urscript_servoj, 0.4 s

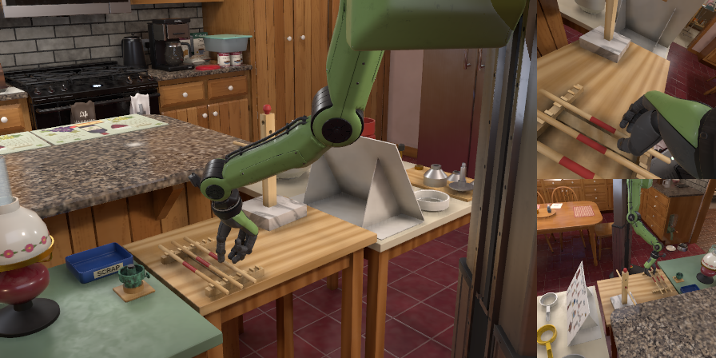R joints 5 22 57 -71 136, 368 -438 43, 33 5 -94, -68 -68 -27, 18, tips 15 31 125, 24 64 125, 7 63 125, -10 40 66. Torso joints 925. Base. Camera 166 660 602, 9 -94 -32, -100 -8 -3
servoj([0.0948, 0.3874, 0.9949, -1.2309, 2.3810])
rq_move(208)
set_thumb([0.015, 0.031, 0.125])
set_index([0.024, 0.064, 0.125])
set_middle([0.007, 0.063, 0.125])
set_ring([-0.010, 0.040, 0.066])
set_torso([0.925])
set_base([0.000, 0.000, 0.0000])

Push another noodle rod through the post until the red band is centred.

servoj([0.1223, 0.3772, 0.9051, -1.1581, 2.3758])
set_index([0.024, 0.063, 0.125])
